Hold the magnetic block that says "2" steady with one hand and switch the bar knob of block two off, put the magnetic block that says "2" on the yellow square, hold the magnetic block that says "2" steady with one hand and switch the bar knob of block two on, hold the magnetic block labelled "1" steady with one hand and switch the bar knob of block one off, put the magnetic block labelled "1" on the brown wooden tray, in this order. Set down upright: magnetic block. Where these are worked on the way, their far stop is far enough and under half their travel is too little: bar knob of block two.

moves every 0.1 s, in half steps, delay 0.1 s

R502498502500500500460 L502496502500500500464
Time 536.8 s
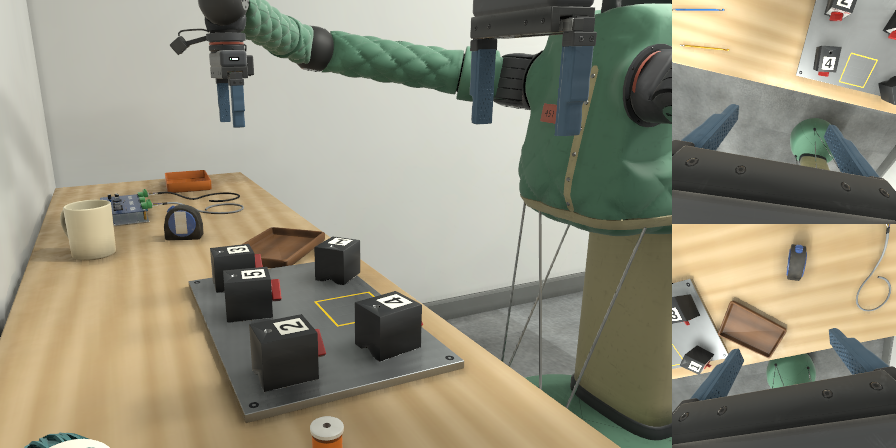C516 R451527517500600500462500592110e488489637 L544516385500600500462500592110e670481376

R504500494498500500460 L496500502
R510506480496502502460 L490504502
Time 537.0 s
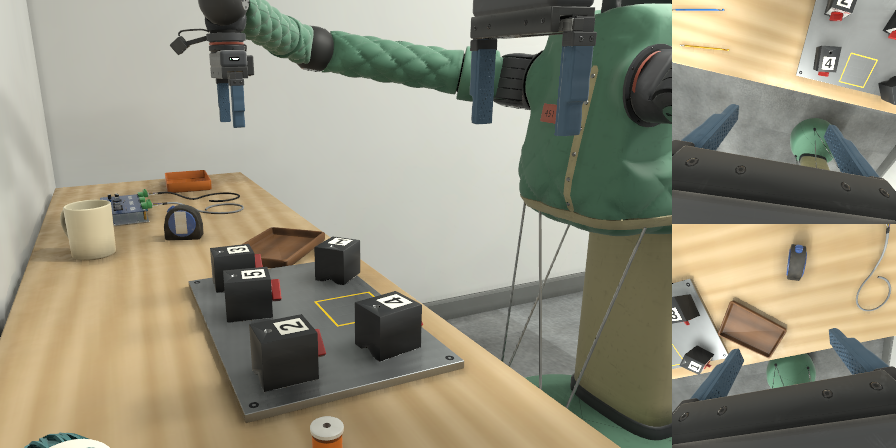C516 R451527517500600500462500592110e488489637 L544516385500600500462500592110e670481376

R520514454490502504500 L476514502500500498500
R533524426484502506460 L462522502502500494500
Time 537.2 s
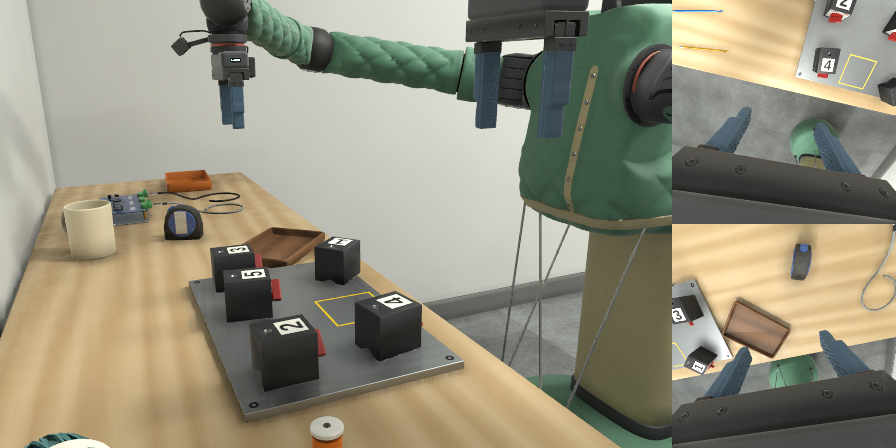C516 R452528514499600498463501593077e488489636 L543517385500600500462500592074e668481376

R541530406482504506460e492526444 L450530502502500494500
R543534398480506506460e492526436 L446534500502500494500
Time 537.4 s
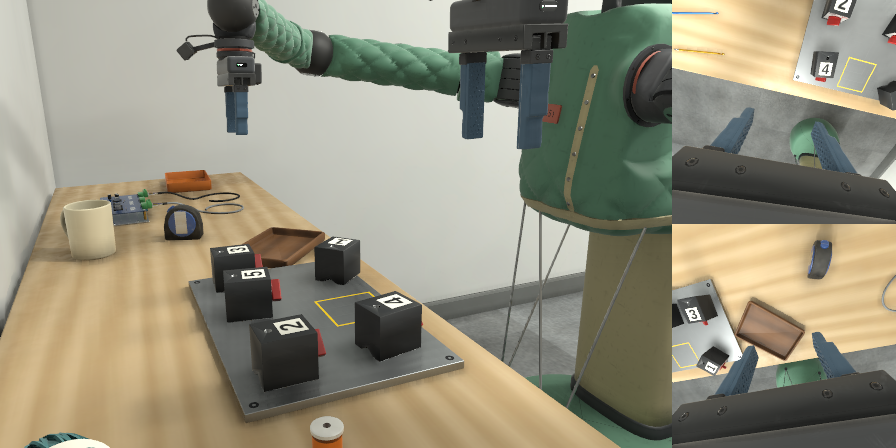C516 R456531504497600492463506593070e487492633 L538520385503600501462500592074e664480376

R543532398480504506460e492532434 L448532500502500494500
R545532398478504506460e494534436 L448530502502500496500
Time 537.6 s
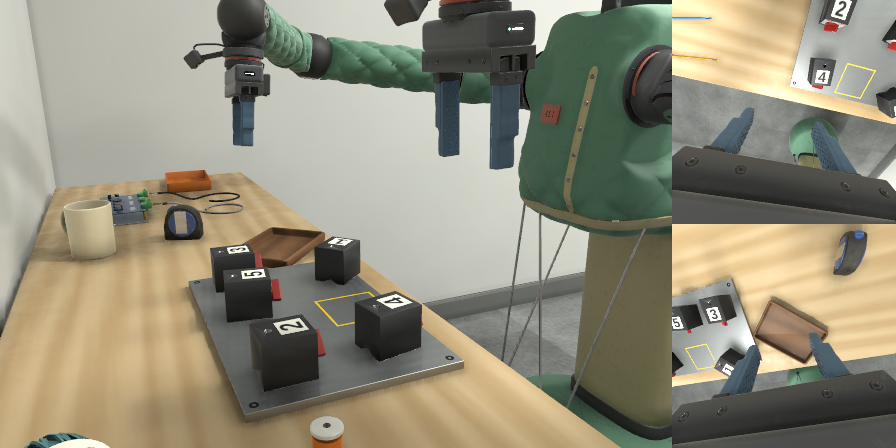C516 R460535493495599486465512593052e486494627 L532524384505600502462500592074e658479377

R545532398478504506479e497534430 L448532504502500496500
R545534396478504506500e499538428 L448534502502500494500
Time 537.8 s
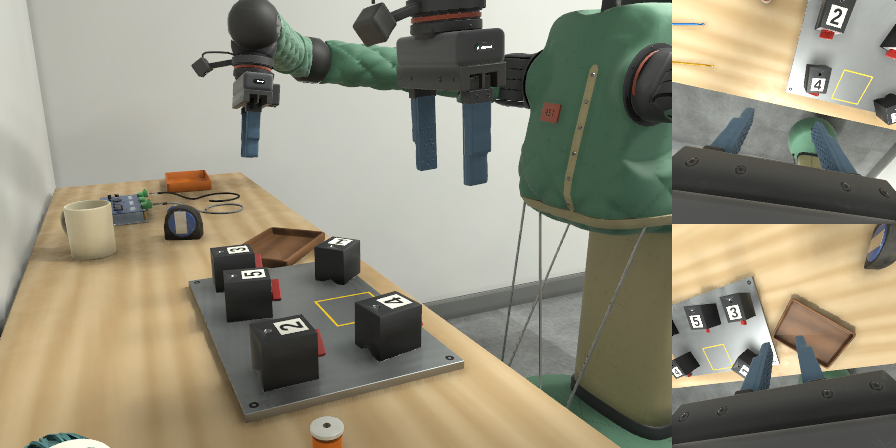C516 R464538482493597478466518592030e486496621 L526528384507600503462500592074e651478377

R543530396478504506500e501536428 L444532500502500494500
R543532398478506506500 L446532500502500496500
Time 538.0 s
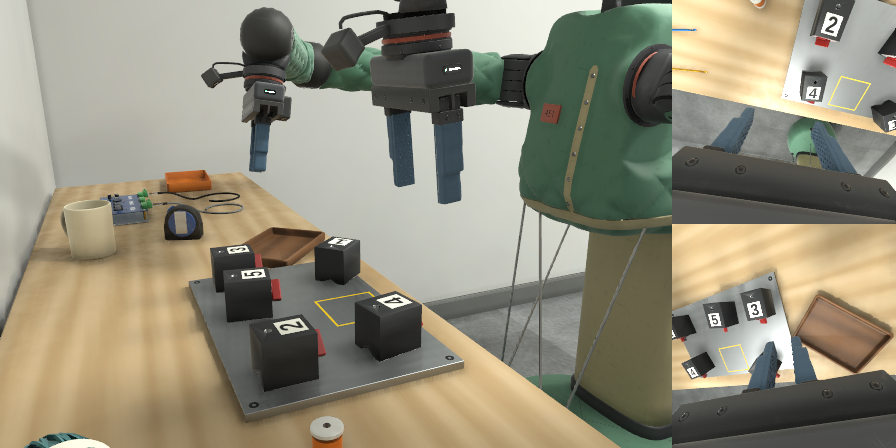C516 R469542471490595471467524591020e485499614 L520532384510599504462500592074e644478379

R545532398478504506500 L448532502500500496500
R545530398478504506500e509540424 L450530502500500494500e420508519
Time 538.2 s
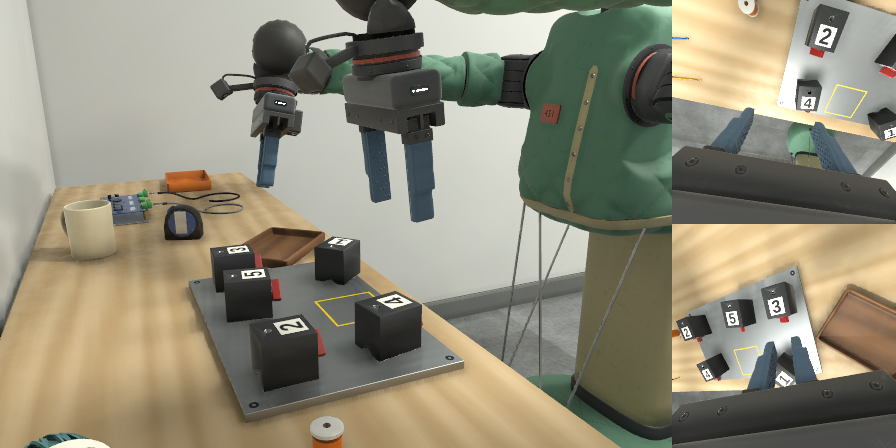C516 R473546460488593465469530590020e486502608 L515536384511599505462500592074e638478380

R545530396478504506500e511540422 L446530502502500494500e412508523
R543528398478504506500e513542420 L446532502502500494500e414514525
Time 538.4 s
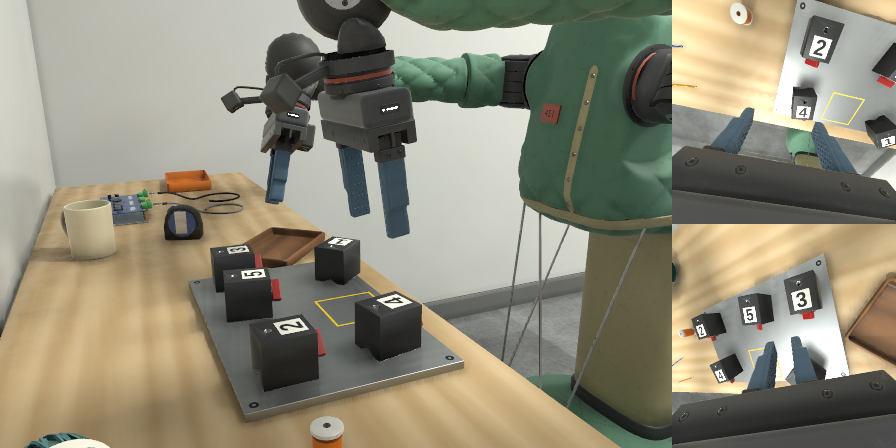C516 R477550449485589458469536588020e486506600 L509540384514599506462500592074e631478381

R543530398478504506500e517546420 L446534500502500496500e414520525
R545532398476504506500e521548418 L446532500502500496500e412520529
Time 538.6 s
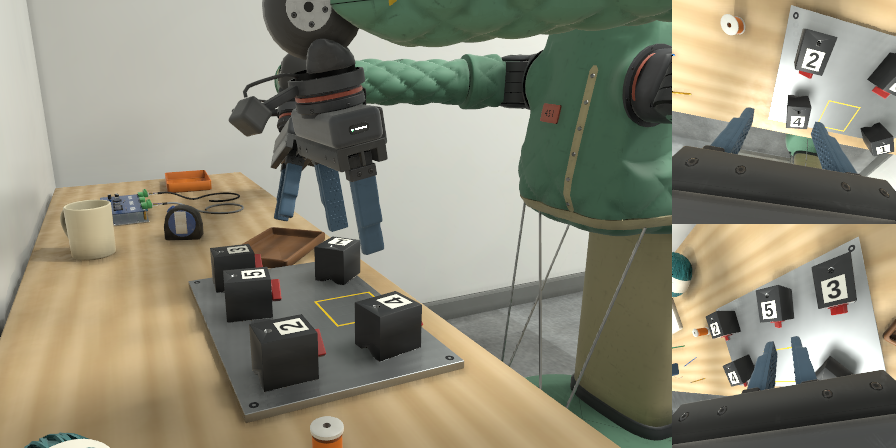C516 R482553438483586452470542585020e487509593 L503544383516598507462500592074e623479384

R545530396476504506500e525548416 L446530500502500494500e412522533
R545530396476504506500e529554412 L446532502500500494500
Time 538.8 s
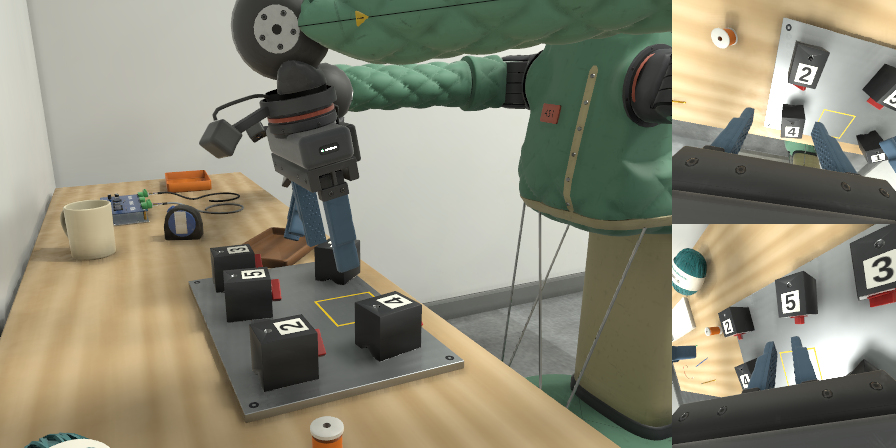C516 R486557426481581445470549582020e489512585 L497547383518598508462500592074e616480386

R543528398478504506500e533554412 L448532502500500496500
R543530402478504504500e537554412 L450532502502500496500
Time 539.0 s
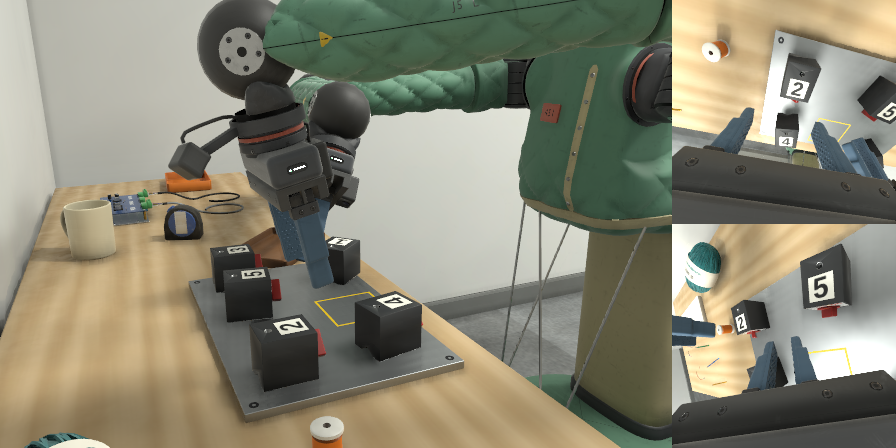C516 R491560415479576439470555578020e492517577 L491551383521598508462500592074e608481389

R541526410480504504500e537548420 L454528502502500496500
R533520426482504504500e534544432 L460520502500500496500
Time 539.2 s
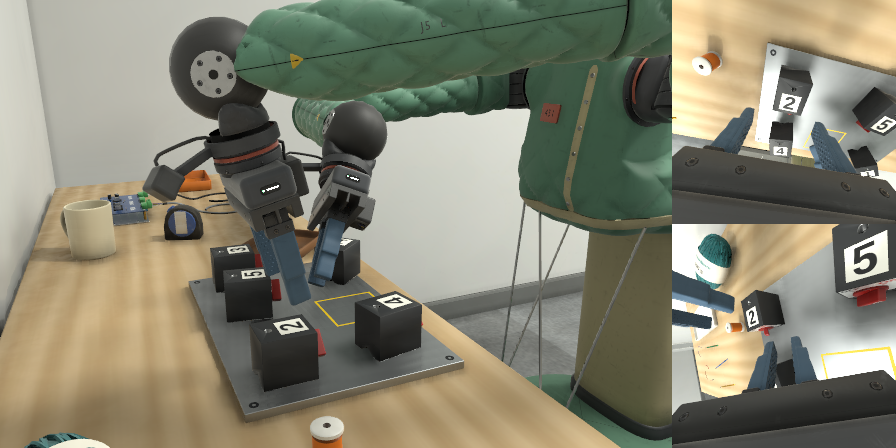C516 R495564405477572434471560575020e495521569 L486555383522597510462500592074e602484392

R520512454488502504500e526538450 L476514502
R508502482e514518476 L490502502500500500500
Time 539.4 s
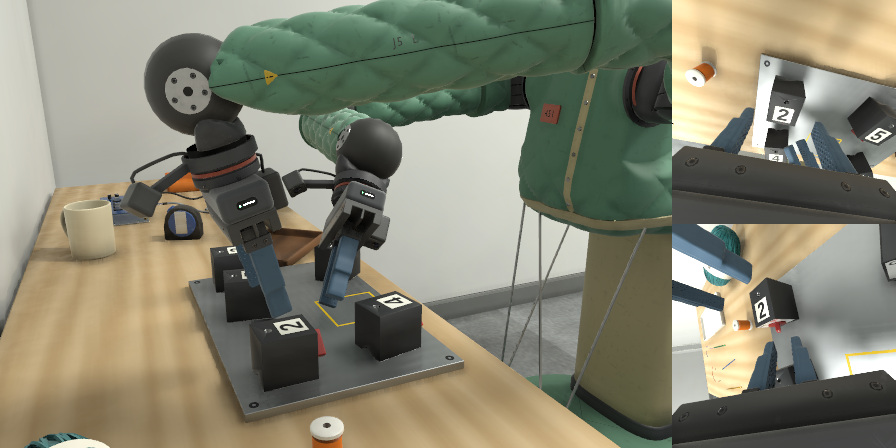C516 R498566397476568430471563572020e498525563 L482558382524597510462500592074e595486395

R504496498 L498496504500500500500
hold
